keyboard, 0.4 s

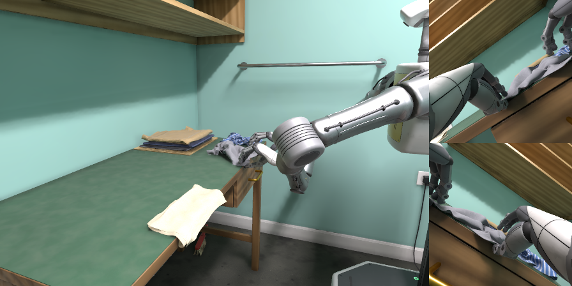R 187 354 1251, -79 57 22, -55 -82 16, 42, tips 15 32 134, 25 89 136, 7 92 135, -11 59 131. L 115 354 1083, -73 57 38, 51 82 -27, 7, tips 16 -34 134, 25 -57 136, 6 -58 135, -11 -58 132. Base. Camera 1171, 0 25 97, 100 1 0

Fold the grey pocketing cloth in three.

R> r4 x4 thumb 0 3 0 ring 0 -6 0 L> a2 r4 w1 x7 thumb 1 -7 -1 index -1 4 -2 middle 0 2 -1 ring 0 5 0
